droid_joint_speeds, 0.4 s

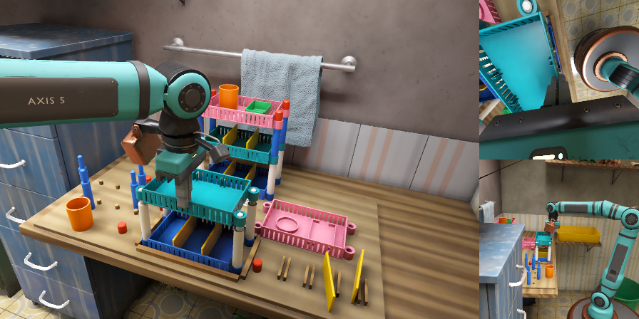R joints 20 -13 110 0 83 -124, 490 -158 183, 0 0 -100, -97 -24 0, 2. Camera 111 -514 563, 75 46 -48, 55 -84 5

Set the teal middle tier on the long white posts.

[0.00, 0.00, 0.04, 0.00, -0.04, 0.00, 1.00]
